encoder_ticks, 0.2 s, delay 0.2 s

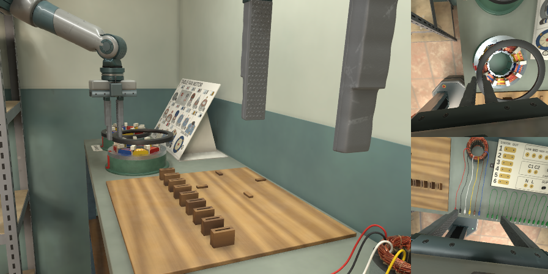R joints 80 51 -78 130 -92 97 -102, 466 -233 286, 0 0 -100, 0 -100 0, 128. L joints 34 87 -60 113 77 -66 125, 400 545 113, 0 -1 -100, 99 11 0, 18. Torso joints 833. Base. Camera 286 -477 331, 36 91 -21, 93 -37 3
2963,2633,1157,3524,1001,3149,882,128,2431,3035,1360,3336,2919,1293,3468,18,833,0,0,2048

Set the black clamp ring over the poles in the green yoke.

2963,2633,1157,3523,1001,3149,882,128,2414,3066,1352,3320,2939,1329,3435,0,833,0,0,2048
